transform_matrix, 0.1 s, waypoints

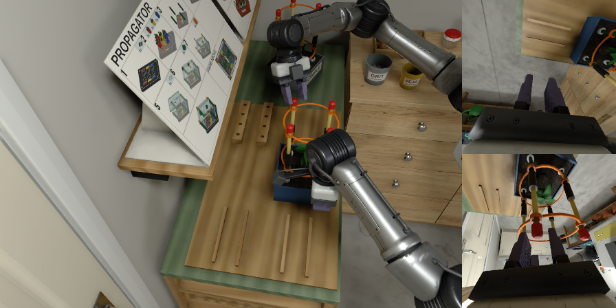R 542 -256 340, -13 47 -87, -97 -26 0, 34. L 537 76 326, -2 0 -100, -26 -97 1, 24. Base. Camera 726 545 1093, 1 -63 -77, -100 7 -7
right matrix: 0.224 -0.966 -0.127 0.542 -0.842 -0.257 0.474 -0.256 -0.491 0.000 -0.871 0.340; gripper: 0.034
left matrix: 0.967 -0.256 -0.022 0.537 -0.256 -0.967 -0.004 0.076 -0.020 0.010 -1.000 0.326; gripper: 0.024
base: 0.000 0.000 0.000

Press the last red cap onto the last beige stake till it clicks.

right matrix: 0.232 -0.964 -0.131 0.519 -0.833 -0.267 0.484 -0.304 -0.501 -0.003 -0.865 0.360
left matrix: 0.966 -0.257 -0.006 0.538 -0.257 -0.966 -0.003 0.076 -0.005 0.004 -1.000 0.327
